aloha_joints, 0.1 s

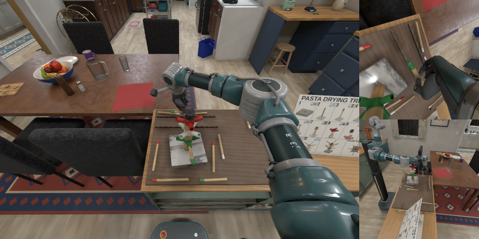R joints 86 11 -98 63 77 -85 26, 603 -25 149, -43 -44 -79, 79 25 -57, 1, tips 18 35 106, 19 57 108, 6 45 65, -10 42 57, -22 41 52. Torso joints 749. Base. Head 0 50. Camera 132 -2 666, 64 0 -77, 0 -100 0
[1.501, 0.199, -1.717, 1.102, 1.347, -1.478, 0.455, 0.01, 0.018, 0.035, 0.106, 0.019, 0.057, 0.108, 0.006, 0.045, 0.065, -0.010, 0.042, 0.057, -0.022, 0.041, 0.052, 0.749, 0.000, 0.000, 0.000, -0.001, 0.873]

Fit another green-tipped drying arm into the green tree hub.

[1.489, 0.153, -1.655, 1.118, 1.472, -1.582, 0.445, 0.00, 0.018, 0.038, 0.105, 0.019, 0.054, 0.106, 0.006, 0.045, 0.065, -0.010, 0.042, 0.057, -0.022, 0.041, 0.052, 0.749, 0.000, 0.000, 0.000, -0.003, 0.872]
